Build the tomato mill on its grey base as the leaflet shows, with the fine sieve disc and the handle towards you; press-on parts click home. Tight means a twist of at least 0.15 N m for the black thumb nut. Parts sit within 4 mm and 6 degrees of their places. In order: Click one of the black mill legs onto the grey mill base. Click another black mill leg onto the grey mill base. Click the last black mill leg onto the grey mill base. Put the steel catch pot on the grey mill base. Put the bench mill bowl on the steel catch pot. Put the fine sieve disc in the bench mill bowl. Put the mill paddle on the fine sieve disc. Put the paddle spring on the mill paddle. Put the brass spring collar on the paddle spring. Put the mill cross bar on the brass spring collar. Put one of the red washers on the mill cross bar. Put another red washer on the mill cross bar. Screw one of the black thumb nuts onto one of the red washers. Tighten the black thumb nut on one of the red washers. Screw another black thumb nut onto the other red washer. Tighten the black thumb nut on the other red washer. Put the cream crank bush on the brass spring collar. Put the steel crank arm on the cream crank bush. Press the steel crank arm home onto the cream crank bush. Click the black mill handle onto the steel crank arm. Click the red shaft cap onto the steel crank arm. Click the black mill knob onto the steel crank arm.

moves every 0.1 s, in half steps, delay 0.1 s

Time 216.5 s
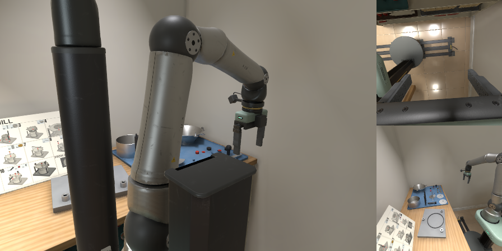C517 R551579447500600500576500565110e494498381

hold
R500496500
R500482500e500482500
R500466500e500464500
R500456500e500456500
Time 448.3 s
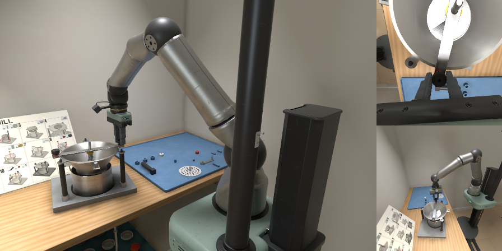C517 R433594492499600500444499583026e482495427

R503500498499608498500e474518471
R503500498499608498500
R505500497499608498500
R505500497499606498500e473522472
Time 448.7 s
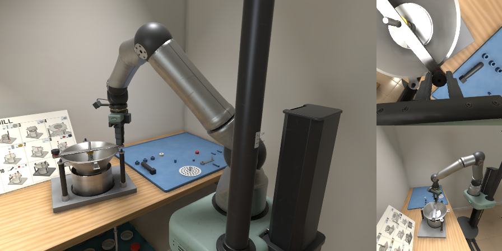C517 R433594493500600501525499597026e476499421

R505500497499606498500
R504500495499608498500e471528473
R504500495497608499500
R504500495497608499500e473530476
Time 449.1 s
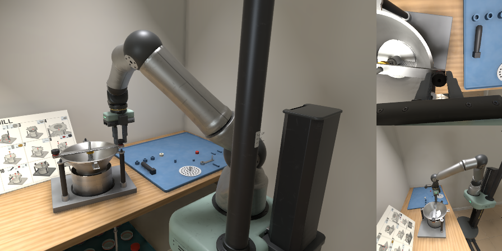C517 R433594493500600501588500547026e470505416

R503500494499608498500
R502500495499606498500
R502500495500606500500e474536478
R502500495500608500500
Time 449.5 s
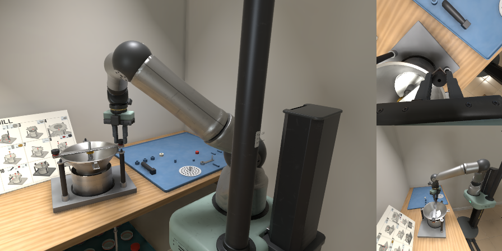C517 R433594493500600500594500466026e464512411

R502500495498608501500e476536482
R500500496498608501500
R500500496500608500500
R500500496500608500500e481536488
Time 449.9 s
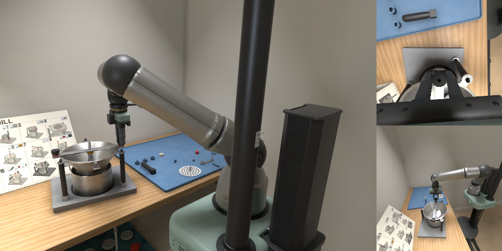C517 R433594493500600500538500407026e459519407

R500500496500600500500
R500500496500560500500
R499500498500520500500
hold
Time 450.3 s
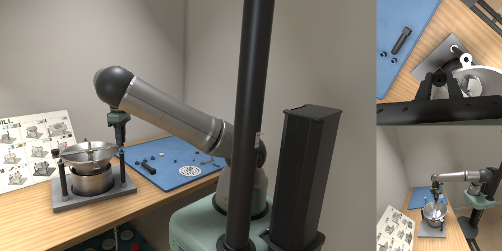C517 R433594492500600500480500402026e457524406

hold
R499500498500498500511
hold
hold
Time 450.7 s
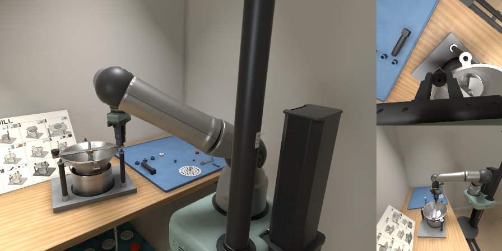C517 R433594492500600500480500402037e457524406

hold
R502500499500492500500
R502500499500454500500e505490504
R500500500500412500500
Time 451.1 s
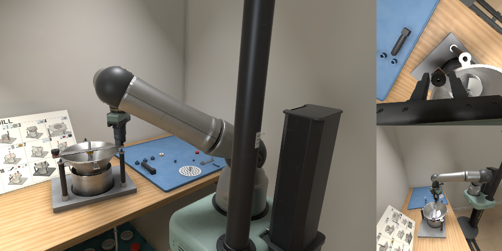C517 R433594492500600500488500401037e458523406

R500500500500396500500e517468513
R500500500500392500500
R500500500499392498500e519468517
R500500500499394498500
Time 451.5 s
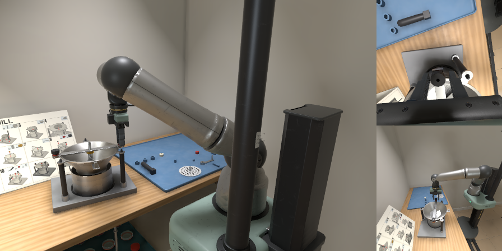C517 R433594492500600500563500422037e462515409

R500500500500394500500e522468518
R500498500500392500500
R500500500500392500500e525468520
R501500502500392500500
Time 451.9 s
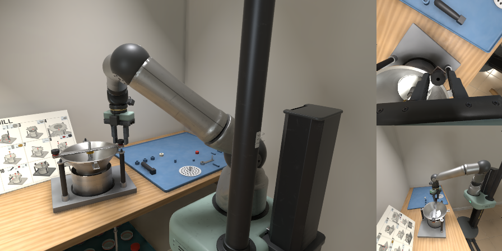C517 R433594492501600500600499494037e467508413

R500500500500392500500e524470523
R500498500498394501500
R500500500500394500500e525474525
R500500500500392500500
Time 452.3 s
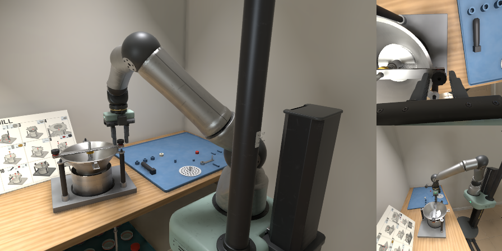C517 R433594492500600500571500570037e473501419

R499500498500392500500e525480525
R500498500500394500500
R500498500500394500500
R501500502500392500500e521482525
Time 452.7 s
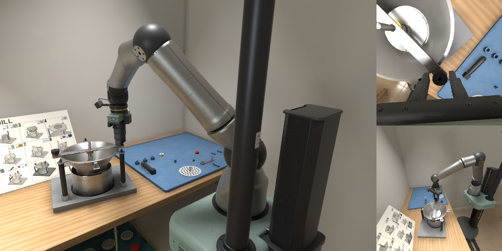C517 R433594492500600500496500600037e480496425

R500500500500392500500
R499500498500394500500
R501500502500394500500e522490522
R500500500500392500500
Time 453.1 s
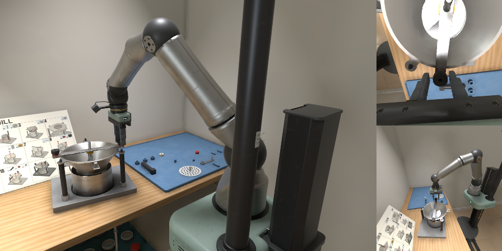C517 R433594492500600500423500564037e484493430

R499500498500392500500
R501498502500394500500e519492521
R501500502498394501500
R499500498498400501500
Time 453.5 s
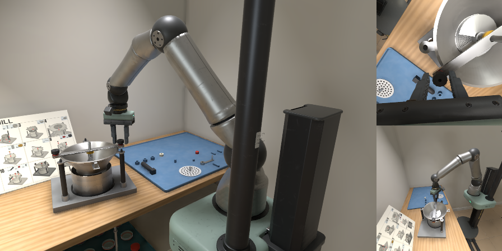C517 R433594492500600500401500486037e489492436

R500498500500440500500
R500500500500480500500
hold
R500500500500502500463
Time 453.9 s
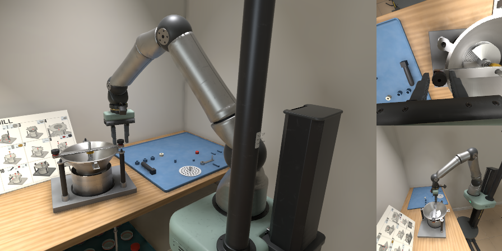C517 R433594492500600500413500450037e490491438

hold
hold
hold
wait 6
R499498498500546500500e488500484
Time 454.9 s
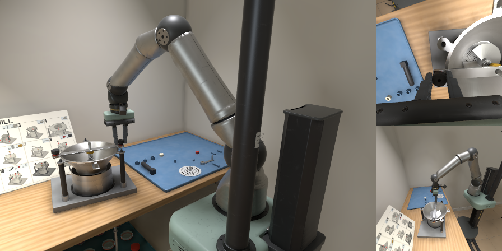C517 R433594492500600500413500451026e490491438

R499498498500592500500
R499498498500606500500
R502498499500606500500e482508473
R502498499500606500500
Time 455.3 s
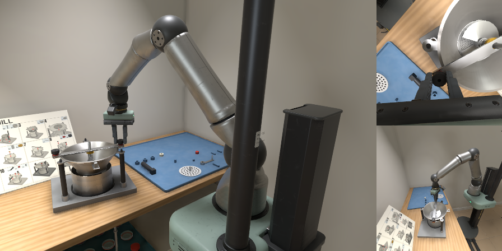C517 R433594492500600500401500515026e486493432

R502498499500608500500
R502498499500608500500e478510473
R503498498500608500500
R503498498499608498500
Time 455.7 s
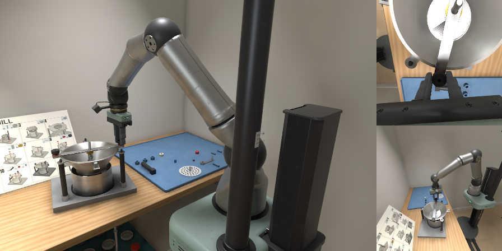C517 R433594492499600500445500583026e481495427

R503498498499608498500e474518471
R505498497499606498500
R504498495499606498500
R504500495499608498500e473524472
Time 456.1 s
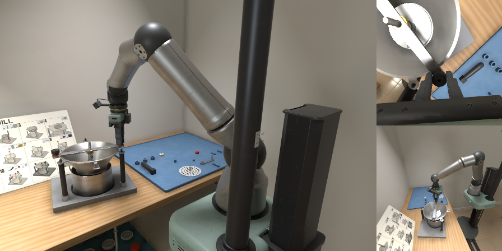C517 R433594493499600501524500597026e476499421

R504500495499608498500
R504500495499608498500e473528472
R504500495499608498500
R503500494497608499500e473530476
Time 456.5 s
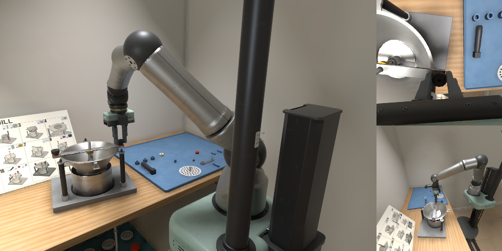C517 R433594493500600501588500547026e470505415

R503500494497608499500
R503500494497606499500e474532478
R503500494497606499500
R502500495499608498500
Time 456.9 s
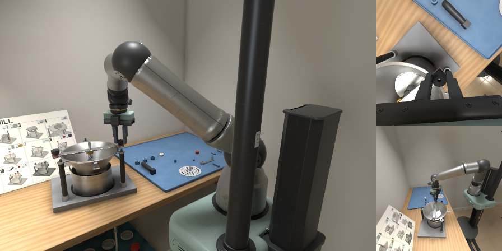C517 R433594493500600500594500466026e464512411

R501500493499608498500e477538481
R501500493497606499500
R502500495498606501500e478536485
R500500496498608501500
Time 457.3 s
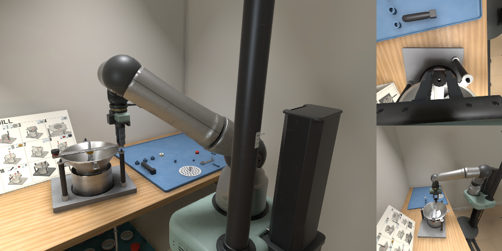C517 R433594493500600500538500407026e459520407

R500500496499600498500
R500500496499560498500
R500500496498520501500e496510498
hold
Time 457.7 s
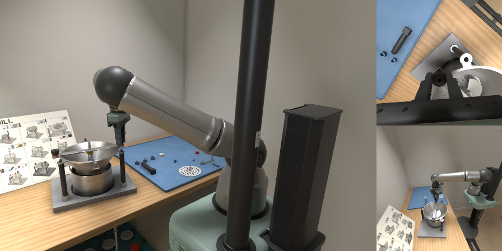C517 R433594492500600500480500402026e457524405

hold
R500500500500500500500
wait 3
R500500500500500500500
hold
hold
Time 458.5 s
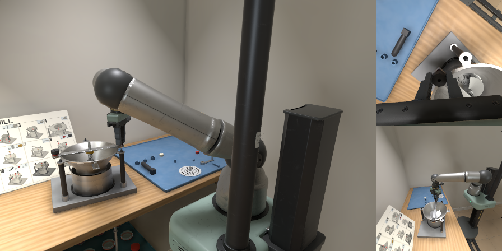C517 R433594492500600500479500402026e457525406

hold
R500500500500498500511
hold
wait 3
R502500499499470498500
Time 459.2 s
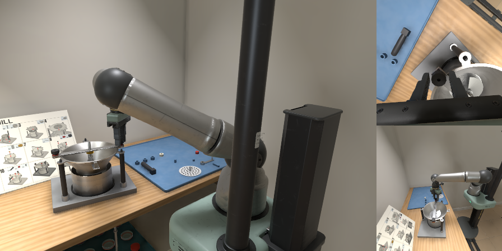C517 R433594492499600500480500402037e457525406

R501500497499424498500
R501498497500400500500e518468511
R502498499500394500500
R500500500500392500500e520468514
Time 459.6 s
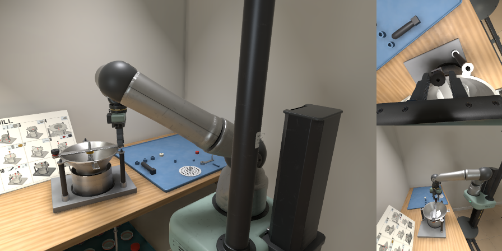C517 R433594492500600500537500407037e461518408

R500500500500392500500
R500500500500394500500
R500498500500392500500e523468519
R500498500500392500500
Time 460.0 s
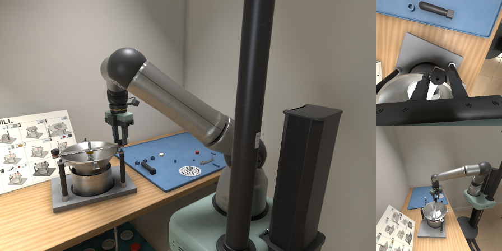C517 R434594492500600500594500465037e466510411

R500500500500392500500e523470521
R501500502500394500500
R500500500500394500500
R500500500500392500500e524474523
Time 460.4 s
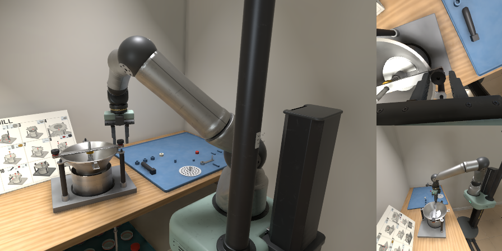C517 R433594492500600500589500546037e472503417

R500500500500392500500
R499500498500394500500
R500498500500394500500e523480524
R500498500500392500500
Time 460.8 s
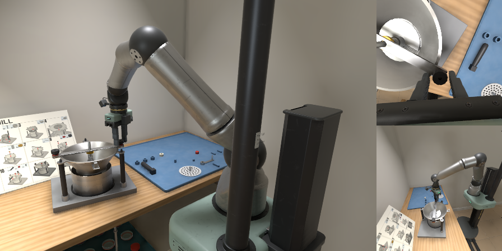C517 R433594492500600500525500597037e477498422

R500500500500392500500
R501500502500394500500e523484524
R500500500500394500500
R497500499500392500500
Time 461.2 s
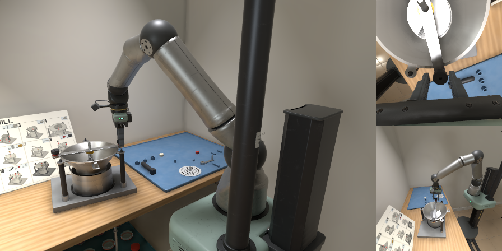C517 R433594492500600500445500583037e483494428

R500500500500392500500e521490520
R500500500501394502500
R500500500500394500500
R501498502500392500500e517492522
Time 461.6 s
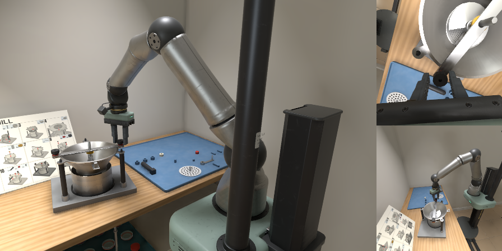C517 R433594492500600500401500515037e487492434

R500500500500394500500
R499500498500422500500
R500500500498466501500
hold
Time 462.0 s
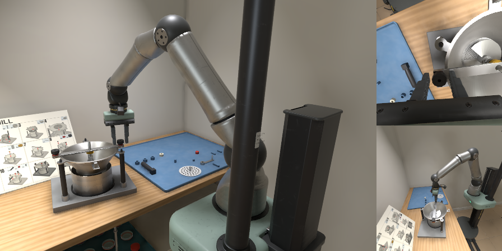C517 R433594492500600500413500451037e490491437

R500500500500500500463
hold
hold
hold
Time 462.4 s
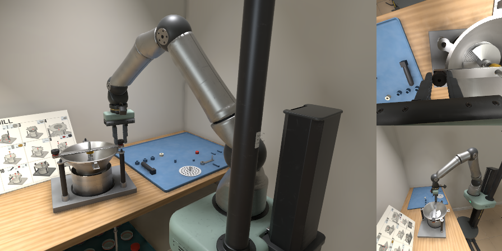C517 R433594492500600500413500450026e490491437

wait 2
R500500500500548500500
R500500500500594500500e483506475
R500500500500606500500
R502500499500606500500
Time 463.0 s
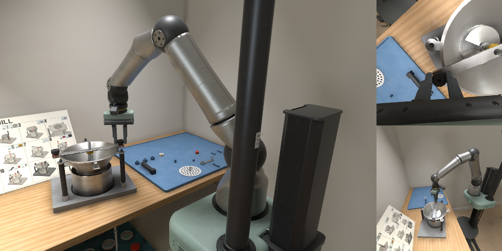C517 R433594492500600500400500505026e487492434

R503500501500606500500e479508475
R503500501500608500500
R503500501500608500500
R504500500500608500500e477514472
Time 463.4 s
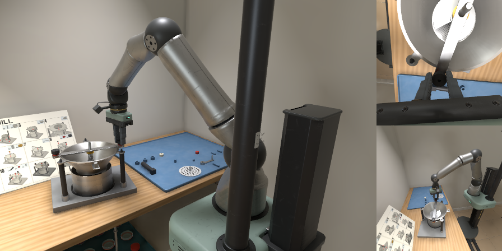C517 R433594492499600500436499577026e483494428

R504500500499608498500
R505500497499606498500
R505500497499606498500e474518471
R505500497499608498500
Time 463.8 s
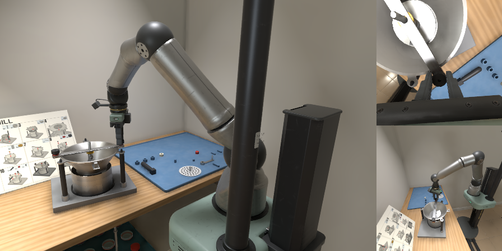C517 R433594493499600501514500599026e477498422

R507500496499608498500
R506500494499608498500e473526472
R506500494499608498500e470530471
R503500494497608499500e472530475
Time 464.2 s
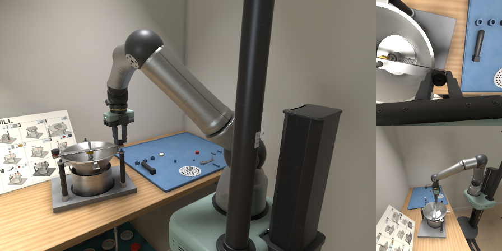C517 R433594493499600501583500556026e471503416

R503500494497606499500
R503500494497606499500
R503500494497608499500e472534479
R502500495497608499500
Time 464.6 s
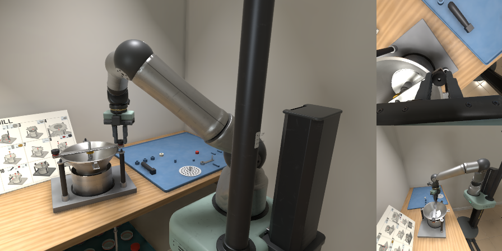C517 R433594493500600501597500476026e466510411

R502500495497608499500e476536482
R502500495498604501500
R502500496500580500500
R503500501500462500500e506490506
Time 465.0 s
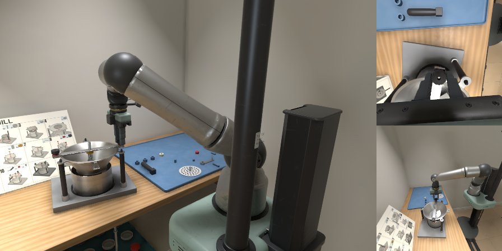C517 R433594492500600500557501418027e461517408

hold
hold
hold
hold
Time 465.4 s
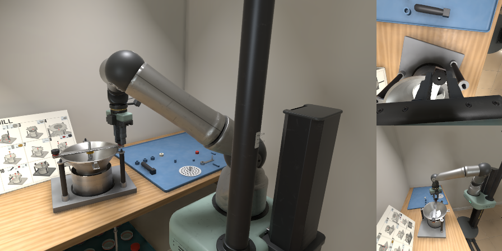C517 R433594492499600500578501437026e463514409

R502500499499504498500
R502500499499510498500
R502500499500510500500
hold
hold
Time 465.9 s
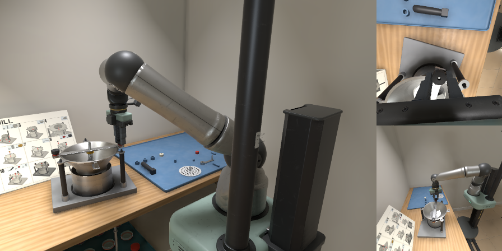C517 R433594492500600500576500435026e462515409

R502500499500504500513
hold
hold
hold
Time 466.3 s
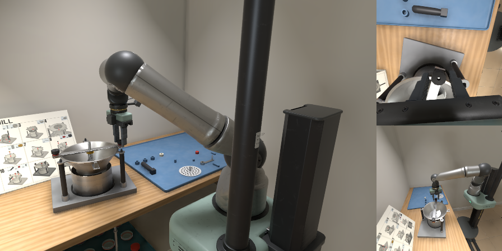C517 R433594492500600500575500434039e462515409

hold
hold
R503480505500498500500
R505464513
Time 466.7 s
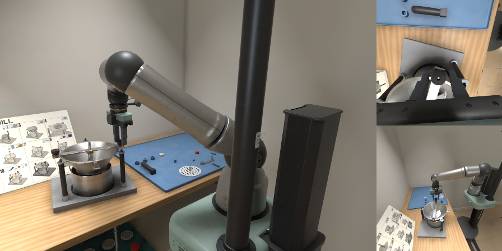C517 R433592493500600500575500434039e463514409

R516466532500494500500
R524482555499488498497
R532504572499484498500
R536524580500484500500e492516567
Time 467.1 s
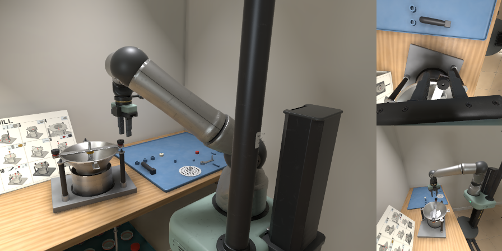C517 R439588504500600500580499440036e464512419

R539536581501484502500e491524569
R538544580500484500500
R535546579500484500500
R535548579502484499500
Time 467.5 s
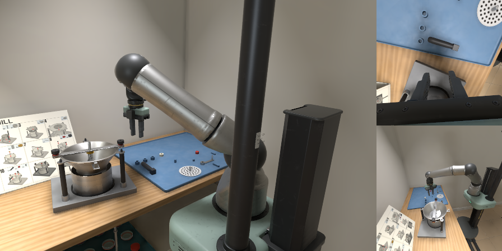C517 R447598522500600499587499451036e463518436

R536548576502484499500
R536548576501484502500e505536573
R535548579501484502500e509540573
R534548577500484500500e515542574
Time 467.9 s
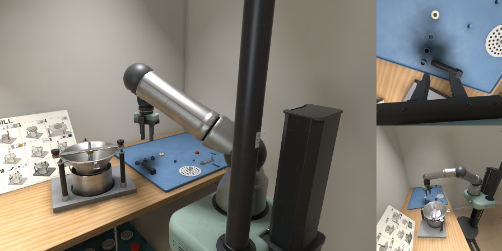C517 R455609539500600500593500462036e464526453

R536548576500484500500e519544574
R536548576501484502500e524544574
R533546575503484501500
R531542567502486499500
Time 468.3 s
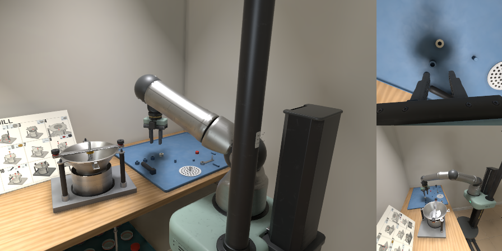C517 R463619556501600500597499474036e469537470

R524532551500490500500
R515520535501494502500
R507510517501496502500
hold
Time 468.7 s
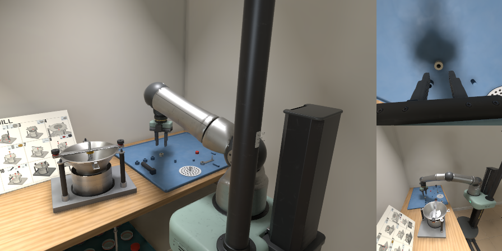C517 R467624565500600500598500480036e474542478

hold
hold
R498506501
R499514503
R499534503
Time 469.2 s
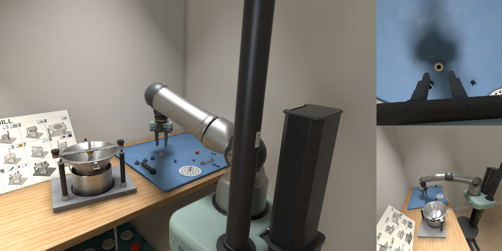C517 R466626565500600500598500480036e474543478

R500548500
R500548500
R500540500e495526498
R500528500
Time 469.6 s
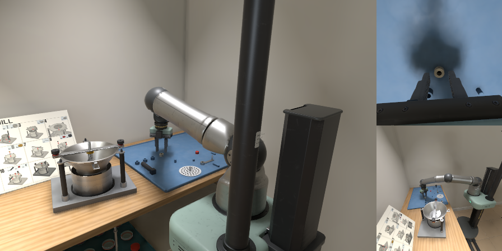C517 R467635565500600500598500480036e473549479

R500520500
R500510500
hold
hold
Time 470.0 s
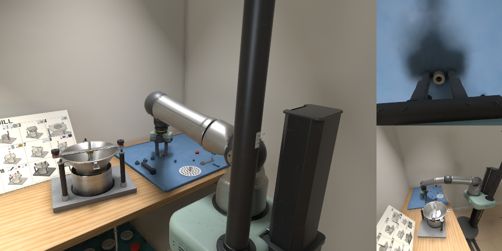C517 R467639565500600500598500480036e473551480

R500500500500500500464
hold
hold
hold
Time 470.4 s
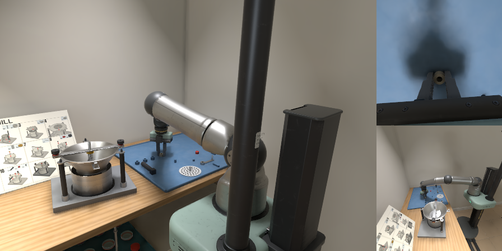C517 R467639565500600500598500480021e473551480

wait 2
R500478500
R496454498
R487432482
R479422466
